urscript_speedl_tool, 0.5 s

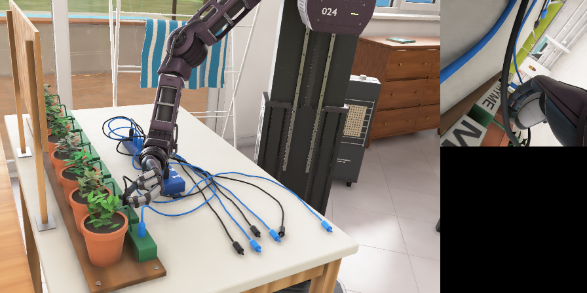R -149 472 765, -64 19 -74, 76 1 -65, 8, tips 12 29 104, 20 49 105, 5 50 105, -9 36 47, -18 35 42. Base. Camera 536, 4 40 92, 100 -9 0

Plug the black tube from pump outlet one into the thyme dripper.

speedl(in_tool([0.011, -0.003, 0.002, 0.00, 0.01, -0.01]), a=5)
rq_move(255)
set_thumb([0.004, 0.019, -0.018])
set_index([-0.002, -0.011, -0.007])
set_middle([-0.001, -0.011, -0.009])
set_ring([0.000, 0.000, 0.000])
set_little([0.000, 0.000, 0.000])
set_base([0.000, 0.000, 0.000])
